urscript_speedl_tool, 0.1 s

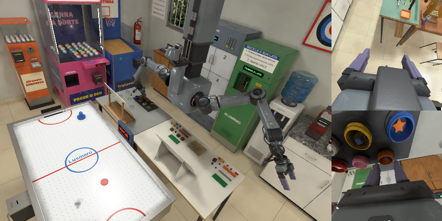R -108 1254 1961, 35 88 31, -65 0 76, 39. L 814 869 612, 48 71 -52, -74 0 -68, 94. Base. Camera 1322, 8 60 80, 99 -13 0

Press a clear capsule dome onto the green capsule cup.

speedl(in_tool([-0.004, -0.003, -0.008, 0.00, 0.00, 0.00]), a=5) # right
rq_move(149) # right
speedl(in_tool([0.000, 0.000, 0.000, 0.00, 0.00, 0.00]), a=5) # left
rq_move(0) # left
set_base([0.000, 0.000, 0.00])
